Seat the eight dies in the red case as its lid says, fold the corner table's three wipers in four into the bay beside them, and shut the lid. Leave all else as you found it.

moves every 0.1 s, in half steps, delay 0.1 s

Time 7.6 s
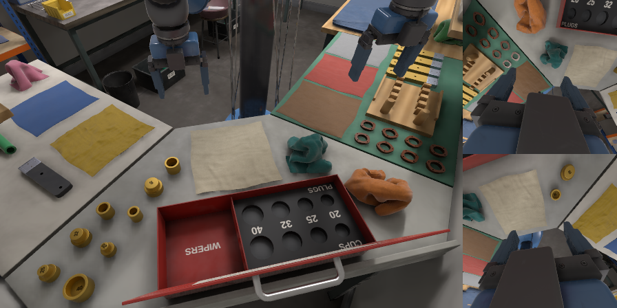C550 R467588370500600500401500487094e474553446 L575576366500600500401500487094e581540443

hold
B500497504
B502490514
B504480528
B506470541
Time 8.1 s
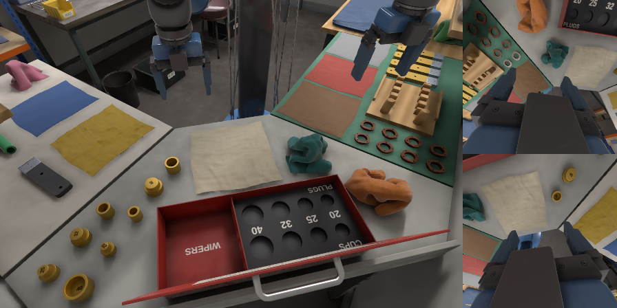C550 R469588368500600500401500484094e474553444 L577576367500600500401500484094e580540443

B508462552
B510456561
B511451568
B512449571
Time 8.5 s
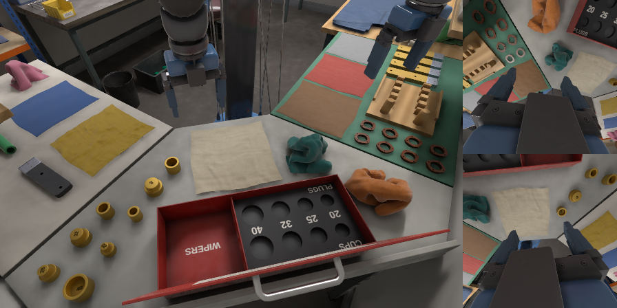C550 R478588353500600500405500468094e471553431 L585576370500600500405500468094e577540446

B513449572
B512451570
R503500500 B511454566
B509459559
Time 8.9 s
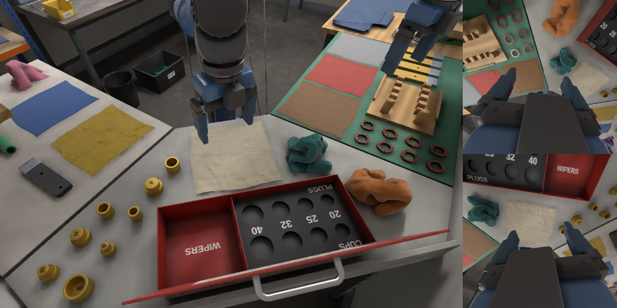C550 R494588336500600500415500448094e470553411 L595576377500600500415500448094e570540449

B508466549
B505474537
B503484523
L503498506 B501493510
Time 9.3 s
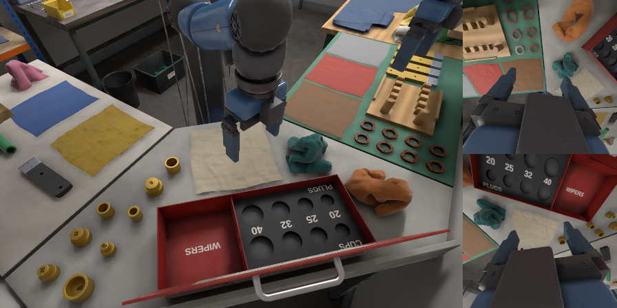C550 R506589327500600500423500437094e473553397 L600577381500600500422500437094e566540450

hold
hold
hold
hold
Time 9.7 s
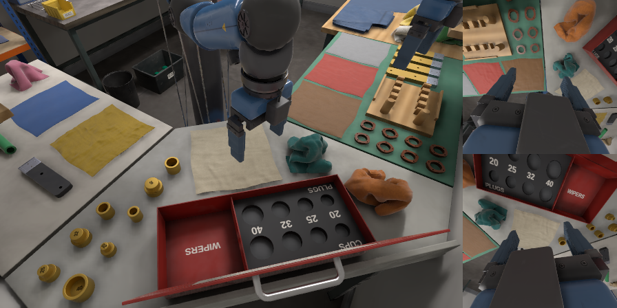C550 R508588328500600500423500436094e473553396 L601576383500600500423500436094e565540450

hold
R486498505499504499474 B500500500
R473496515496508499500
R454492528492514497500
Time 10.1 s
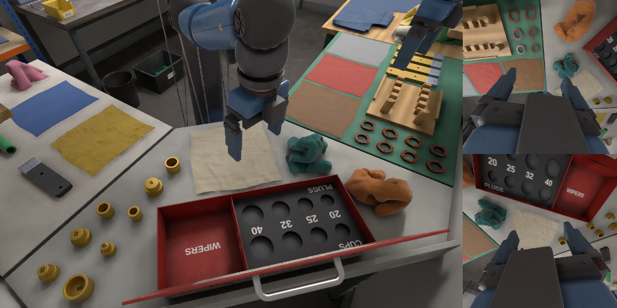C550 R506588329501600499422500438094e473554397 L601576382500600500423500436094e565540450

R437490536487520496500
R425488543486522494500
R417486544486524494500
R416486546486526494500
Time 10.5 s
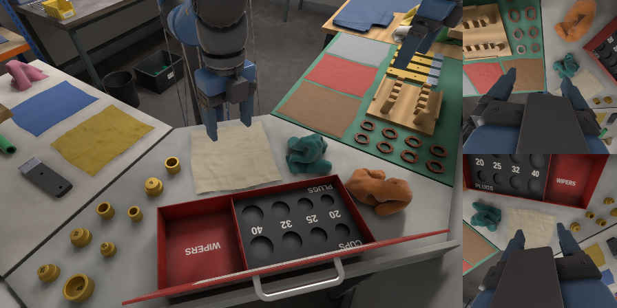C550 R492586337503599489413498450068e464560409 L601576383500600500423500436094e565540450

R416486546487526496500
R415486547487526496500
R416486546486526494500
R416486549486526494500
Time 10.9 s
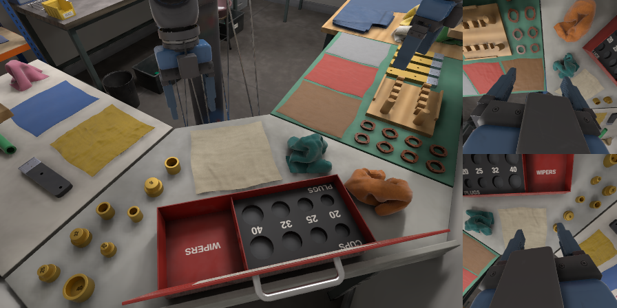C550 R473583347505597478405497469068e455565426 L601576382500600500423500436094e565540450

R417486547486524494500
R422486543487524496500
R430488537489522497500
R447492526490516498500
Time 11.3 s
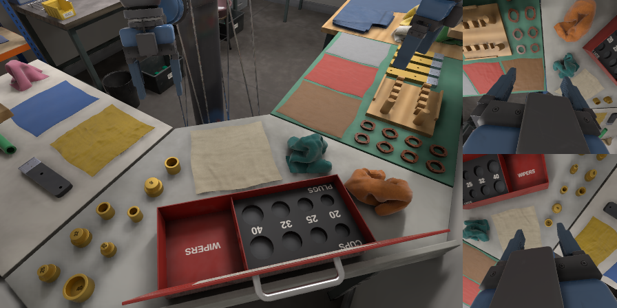C550 R455579357504594467401500487068e452566443 L601576383500600500423500436094e565540450

R467496515494510500500
R487498507
hold
R500500500500500500500
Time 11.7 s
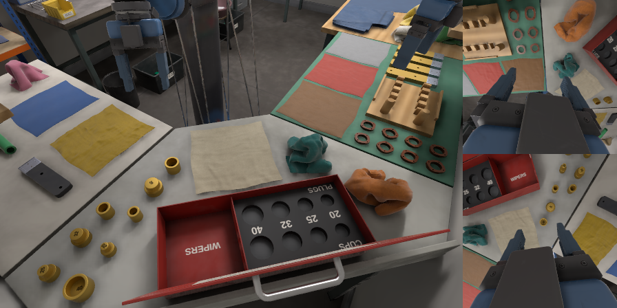C550 R450578361502593463400500493068e453565450 L601576383500600500423500436094e565540450

hold
hold
R500506500 L500504500
R500514500e500516500 L500514500e500514500
R500524500e500530497 L499526501e500530500
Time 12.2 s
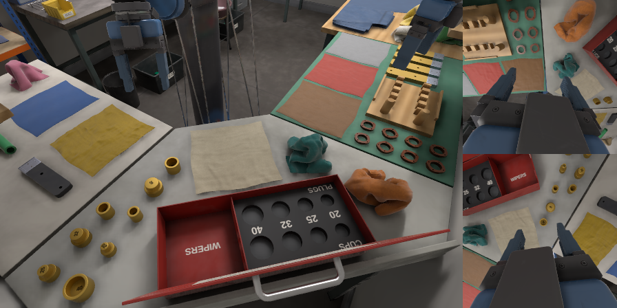C550 R449579360503593463400500494068e453565451 L601577382500600500423500436094e565540450

R500534500e500540497 L500534500e500538500
R500542500e501540501 L501542499e500540500
R500550500e500540506 L500550500e499542501
R500550500e500540506 L499548501e499542501
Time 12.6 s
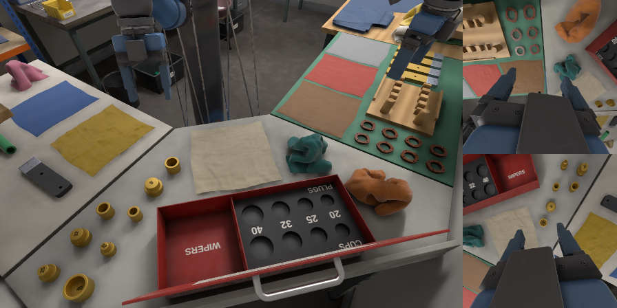C550 R449587361502593463400500493068e453573451 L601584382500600500423500436094e565548450

R499542501e500540503 L499542501e500542500
R499538501e500540500 L500538500e500540500
R500540500e500540500 L500540500e500540500
R500540500e500540500 L500542500e500540500
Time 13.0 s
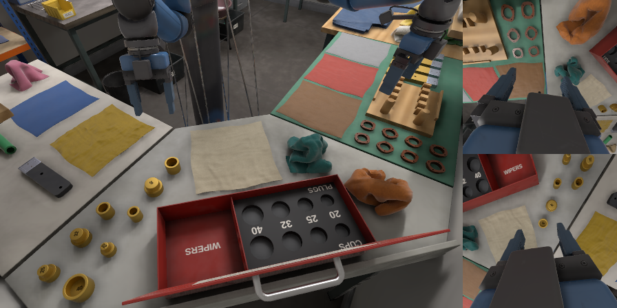C550 R449597361502593463400500493068e453582452 L601595382500600500423500436094e565557451

R500538500e500540500 L500540500e500540500
R500538500e500540500 L501538501e500540500
R500538500e500540500 L501536501e500540500
R500540500e500540500 L499538501e500540500
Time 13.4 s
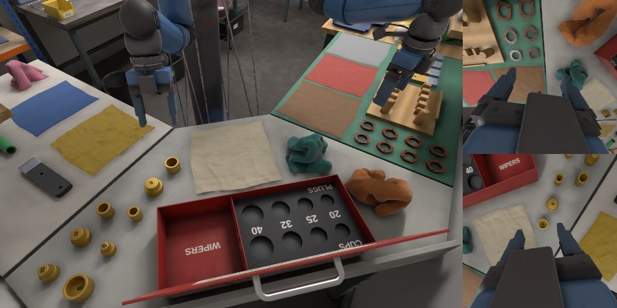C550 R449606360502593463400500493068e453590452 L601604382500600500423500436094e565566451

R500538500e499540499 L500538500e500540500
R500538500e500540500 L500538500e500540500
R500538500e500540500 L500538500e500540500
R499538501e500540500 L500538500e500540500
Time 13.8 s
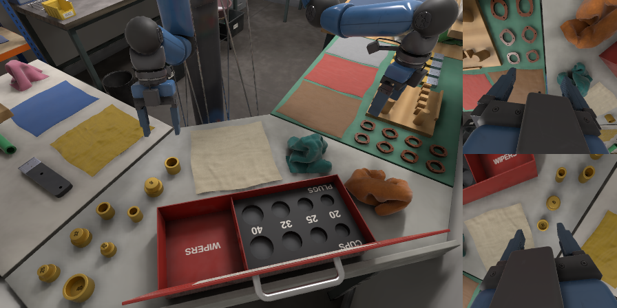C550 R449615360502593463400500493068e453599452 L601612383500600500423500436094e565575451

R499538501e500540500 L500540500e500540500
R500538500e500540500 L500538500e500540500
R500538500e500540500 L499538501e500540500
R500538500e500540500 L500538500e500540500
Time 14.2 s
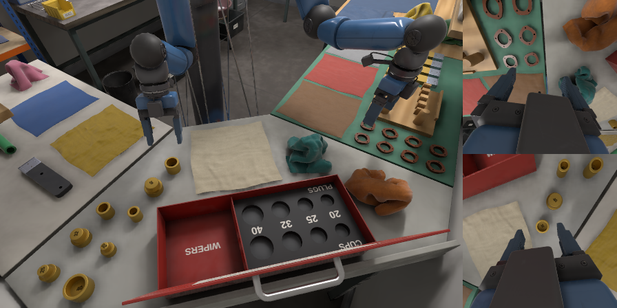C550 R449623361502593463400500493068e453608452 L601621382500600500423500436094e565584451

R500536500e500540497 L500536500e500540500
R500528500e499542493 L500528500e501538499
R500518500e499530493 L500518500e501528499
R500510500e500514497 L500508500
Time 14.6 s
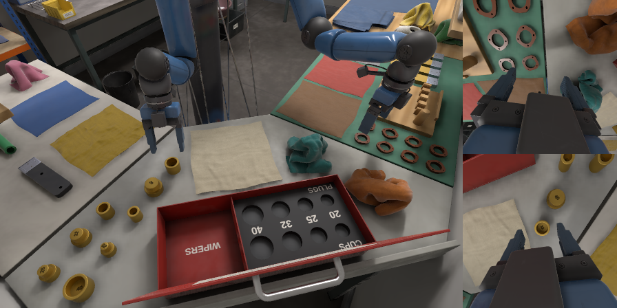C550 R449631360502593463400500493068e453617451 L601629383500600500423500436094e565592450

R500502500
hold
hold
hold
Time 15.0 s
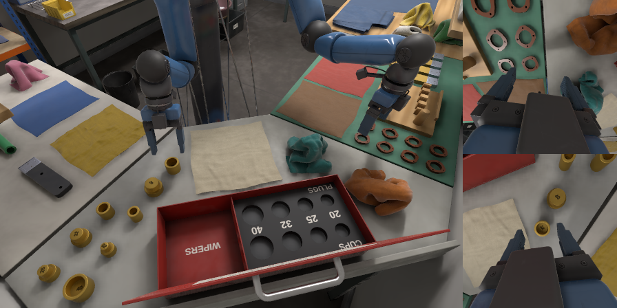C550 R449632360502593463400500493068e453619450 L601630382500600500423500436094e565594450

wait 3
R499500501500500500460
R499500501500500500460
R500500500500500500460
hold
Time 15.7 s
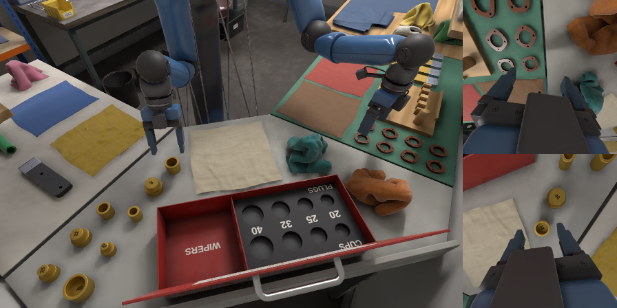C550 R449632361502593463400500493068e453619450 L601630382500600500423500436094e565594450

R500500500500500500460
R500500500500500500460
R500500500500500500466
hold
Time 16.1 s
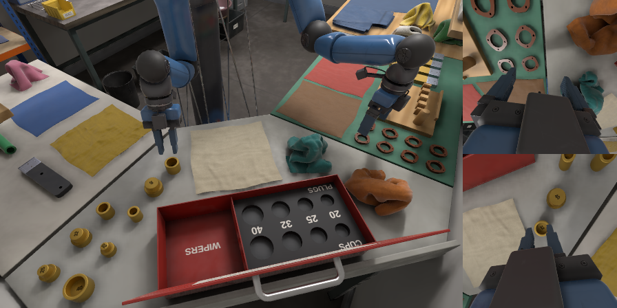C550 R449632360502593463400500493028e453619450 L601630382500600500423500436094e565594450

hold
hold
hold
hold
R499502501503502500540
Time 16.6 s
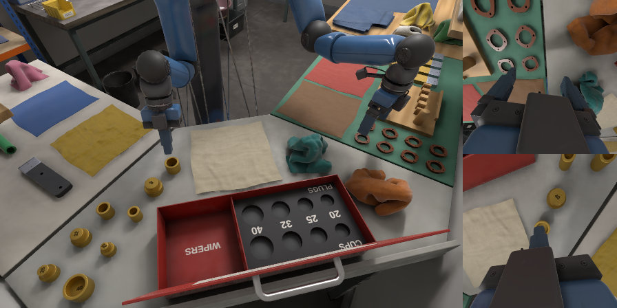C550 R449632360502593463400500493000e453619450 L601630382500600500423500436094e565594450

R499506501506504500540
R500508500508506500540
R500508500511508500540
R499508501511508500540
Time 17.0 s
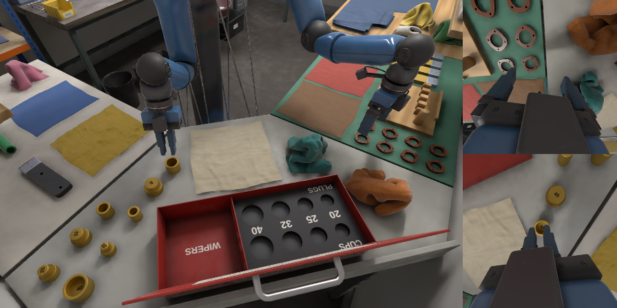C550 R449634361501595468400500497025e453619448 L601630382500600500423500436094e565594450

R499510501508508500536
R499512501508508500500
R499516501510506499500
R499522499508506500500
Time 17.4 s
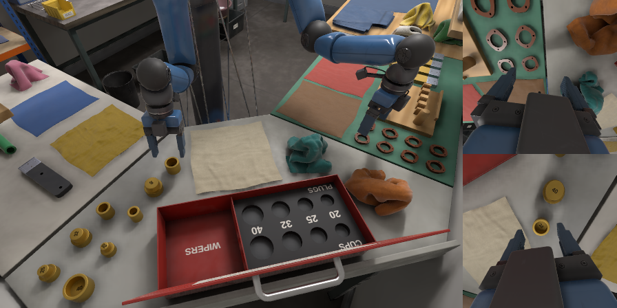C550 R449636361500597475400500503068e453620445 L601630382500600500423500436094e565594450

R499528499507506501500
R500532500
R501532501
R500526503
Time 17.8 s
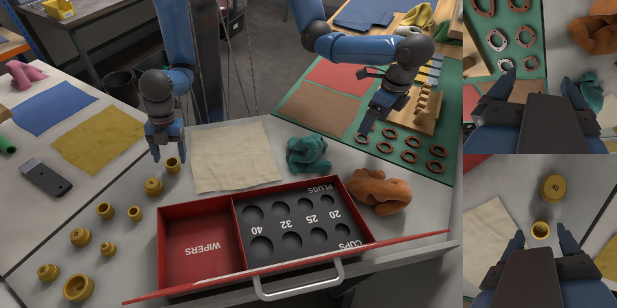C550 R449643360498598479400500506068e453620444 L601630382500600500423500436094e565594450

R499522501
R500514500
hold
hold
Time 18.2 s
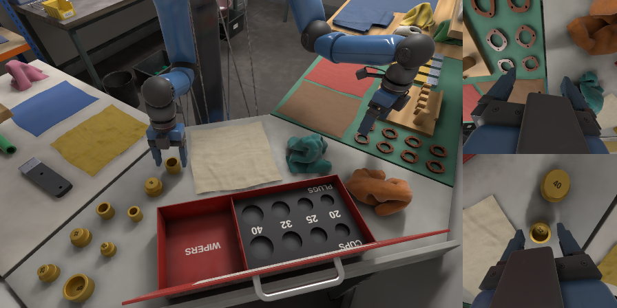C550 R449647361499598479400500506068e453619447 L601630382500600500423500436094e565594450

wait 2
R500500500500500500460
R500500500501500499460
R500500500500500500460
R500498500500500500500
hold
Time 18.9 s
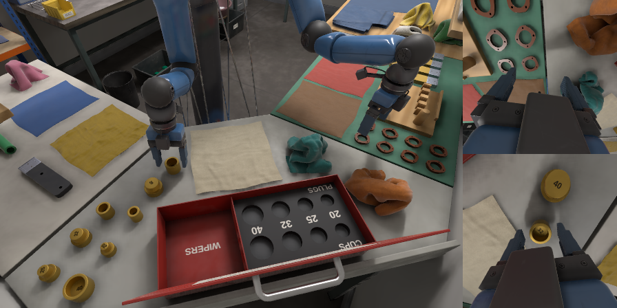C550 R449647361499598479400500506061e453619447 L601630382500600500423500436094e565594450

R499500501500500500460
R499500501500500500460
R500500500500500500490
R500500500500500500490
R500500500500500500490
hold
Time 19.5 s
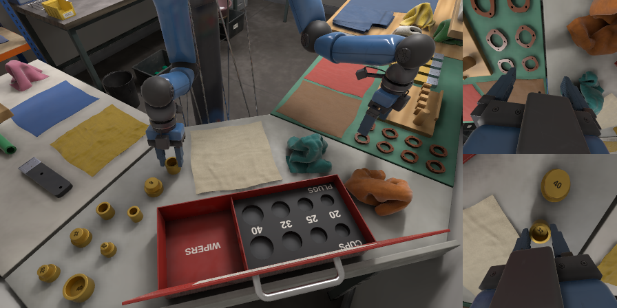C550 R449647361499598479400500506043e453619447 L601630382500600500423500436094e565594450

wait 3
R500486500
R501470499
R511456489497498500500
R526448478493496501500
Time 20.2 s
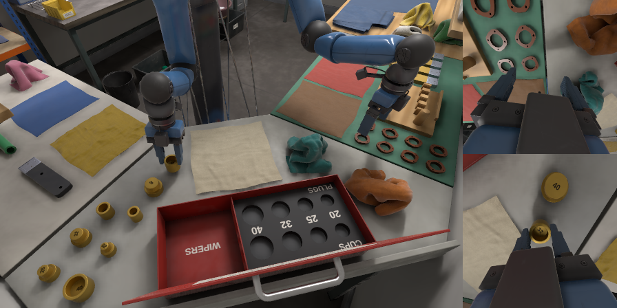C550 R449642360499598479400500506043e453620445 L601630382500600500423500436094e565594450

R546448464489494500500
R561452451484490498500
R569452444482490498500
R570452443482490498500
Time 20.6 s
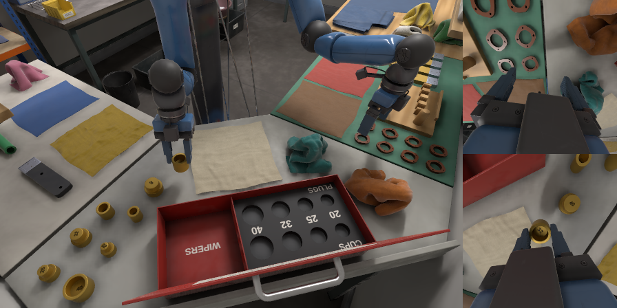C550 R460631351500595469400500500043e452620437 L601630382500600500423500436094e565594450

R569452444482490498500
R569454444483490500500
R571460444489488500500
R574470444494488500500
